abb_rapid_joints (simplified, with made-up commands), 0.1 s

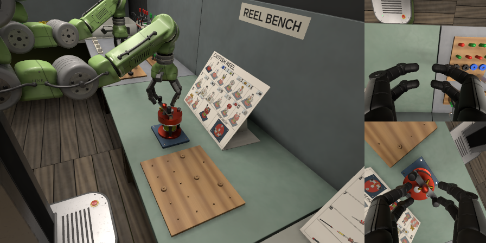R joints -15 -12 80 46 118 150 -13, 497 -84 178, 0 0 -100, -83 56 0, 52, tips 18 -34 147, 18 34 146, -18 34 147, -18 -34 146. L joints 29 -15 87 45 113 157 -6, 448 400 204, 0 0 -100, 0 100 0, 22, tips 18 19 130, 18 -19 131, -18 -19 131, -18 19 131. Torso joints 769. Base. Camera 229 -758 588, 38 73 -57, 90 -43 6
T_ROB_R: MoveAbsJ [-15.1,-11.9,79.8,45.7,118.4,149.8,-12.7], v10, fine, tool0;
T_ROB_R: g_MoveTo 52.2;
T_ROB_R: Set_thumb [18.0,-34.2,146.5];
T_ROB_R: Set_index [18.4,33.9,146.3];
T_ROB_R: Set_middle [-18.4,34.3,146.8];
T_ROB_R: Set_ring [-18.4,-33.8,146.4];
T_ROB_L: MoveAbsJ [28.9,-15.3,86.8,44.8,112.5,156.7,-6.4], v10, fine, tool0;
T_ROB_L: g_MoveTo 22.2;
T_ROB_L: Set_thumb [18.1,19.1,130.4];
T_ROB_L: Set_index [18.4,-19.1,130.7];
T_ROB_L: Set_middle [-18.4,-18.8,130.6];
T_ROB_L: Set_ring [-18.4,18.8,130.9];
Set_torso [769.2];
Set_base [0.0,0.0,0.0];

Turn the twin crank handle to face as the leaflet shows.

T_ROB_R: MoveAbsJ [-15.2,-11.8,82.3,43.7,117.1,151.4,-15.0], v100, fine, tool0;
T_ROB_R: g_MoveTo 52.7;
T_ROB_R: Set_thumb [18.0,-34.1,146.5];
T_ROB_R: Set_index [18.4,34.1,146.0];
T_ROB_R: Set_middle [-18.4,34.7,146.7];
T_ROB_R: Set_ring [-18.4,-34.7,146.4];
T_ROB_L: g_MoveTo 22.0;
T_ROB_L: Set_thumb [18.1,19.5,130.4];
T_ROB_L: Set_index [18.4,-18.6,130.6];
T_ROB_L: Set_middle [-18.4,-18.9,130.5];
T_ROB_L: Set_ring [-18.4,18.9,130.8];
Set_base [-0.1,-0.1,0.0];
